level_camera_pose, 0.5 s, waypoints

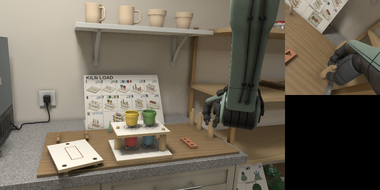R 339 339 1047, -1 100 3, -38 -3 92, 17, tips 20 38 149, 31 75 150, 8 75 150, -13 48 73. Base. Camera 426, 1 20 98, 100 -4 0
R585585512499600503462497592017t500500500i500500500m500500500r500500500 B500500500

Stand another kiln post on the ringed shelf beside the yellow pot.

R583577512499600503462497592002t501513496i499493498m500494497r500501496
